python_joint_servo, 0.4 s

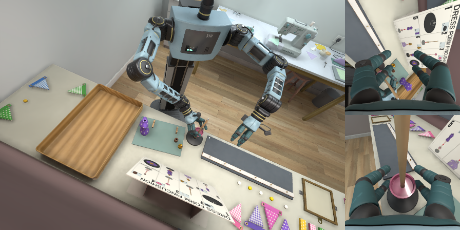R joints 84 26 -130 104 -20 -40 -151, 518 14 117, 68 56 -47, 64 -77 0, 47, tips 19 -32 131, 19 31 131, -19 34 131, -19 -35 131. L joints 84 41 -83 81 -89 53 -13, 645 117 282, 43 -47 -77, 47 -61 64, 44, tips 18 30 131, 19 -31 131, -19 -30 131, -19 30 131. Torso joints 777. Base. Camera 865 -350 937, -49 21 -85, 14 98 16
right.servo_j([1.470, 0.453, -2.271, 1.809, -0.354, -0.704, -2.644])
right.gripper.move(0.047)
right.move_thumb(0.019, -0.032, 0.131)
right.move_index(0.019, 0.031, 0.131)
right.move_middle(-0.019, 0.034, 0.131)
right.move_ring(-0.019, -0.035, 0.131)
left.servo_j([1.462, 0.715, -1.449, 1.420, -1.559, 0.917, -0.228])
left.gripper.move(0.044)
left.move_thumb(0.018, 0.030, 0.131)
left.move_index(0.019, -0.031, 0.131)
left.move_middle(-0.019, -0.030, 0.131)
left.move_ring(-0.019, 0.030, 0.131)
torso.move(0.777)
base.move(0.000, 0.000, 0.000)

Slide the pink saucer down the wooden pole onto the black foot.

right.servo_j([1.455, 0.448, -2.271, 1.793, -0.365, -0.702, -2.637])
right.gripper.move(0.051)
right.move_thumb(0.019, -0.035, 0.131)
right.move_index(0.019, 0.034, 0.131)
right.move_middle(-0.019, 0.002, 0.122)
right.move_ring(-0.019, -0.002, 0.121)
left.servo_j([1.461, 0.714, -1.449, 1.418, -1.558, 0.917, -0.229])
left.gripper.move(0.045)
left.move_ring(-0.019, 0.031, 0.131)
